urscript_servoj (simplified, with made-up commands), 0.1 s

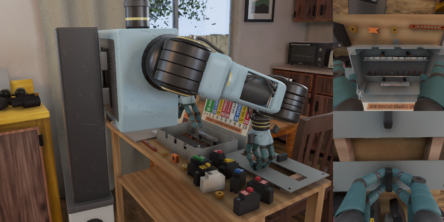R joints 70 4 -95 66 -108 76 -35, 488 28 37, 3 -1 -100, 17 -99 1, 7, tips 19 -11 130, 19 12 131, -19 12 130, -19 -11 130. L joints 92 87 -109 135 -102 78 148, 330 307 132, 0 0 -100, -16 99 0, 112, tips 19 92 115, 19 -92 115, -19 -78 125, -19 78 125. Torso joints 747. Base. Camera -160 -743 497, 35 90 -26, 93 -36 -2
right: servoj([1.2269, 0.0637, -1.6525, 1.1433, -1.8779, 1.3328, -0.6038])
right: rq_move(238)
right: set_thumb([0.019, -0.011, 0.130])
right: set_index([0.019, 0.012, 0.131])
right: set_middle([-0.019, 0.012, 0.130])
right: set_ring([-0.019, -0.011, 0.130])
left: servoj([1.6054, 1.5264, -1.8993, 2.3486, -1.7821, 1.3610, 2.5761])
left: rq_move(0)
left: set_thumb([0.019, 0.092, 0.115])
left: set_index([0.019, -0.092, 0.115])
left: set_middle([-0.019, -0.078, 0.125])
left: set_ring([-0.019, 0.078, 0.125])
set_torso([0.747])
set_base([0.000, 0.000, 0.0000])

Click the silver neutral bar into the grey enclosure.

right: servoj([1.2271, 0.0595, -1.6521, 1.1366, -1.8763, 1.3341, -0.6068])
right: rq_move(255)
right: set_thumb([0.019, -0.012, 0.130])
right: set_index([0.019, 0.013, 0.131])
right: set_middle([-0.019, 0.014, 0.130])
right: set_ring([-0.019, -0.012, 0.130])
left: set_middle([-0.019, -0.079, 0.125])
left: set_ring([-0.019, 0.079, 0.125])
set_base([0.000, 0.000, -0.0001])
